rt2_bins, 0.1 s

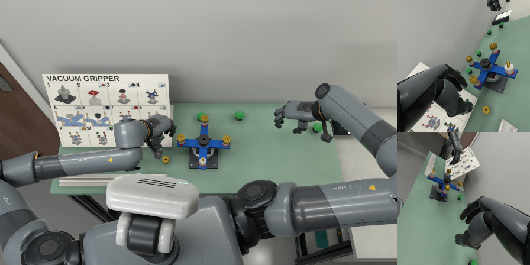R 358 -453 212, 1 0 -100, 71 71 0, 36, tips 17 21 123, 26 73 125, 6 73 125, -13 40 67. L 431 -55 183, -2 -1 -100, -69 73 1, 38, tips 17 -20 123, 26 -74 125, 6 -74 125, -13 -40 67. Camera -40 -46 1141, 43 -12 -89, -26 -97 0

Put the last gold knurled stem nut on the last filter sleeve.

0 128 128 128 128 128 128 160 128 128 128 128 128 128 128 128 128 128 128 128 128 129 122 127 128 161 154 128 128 128 128 128 128 128 128 128 128 128 128
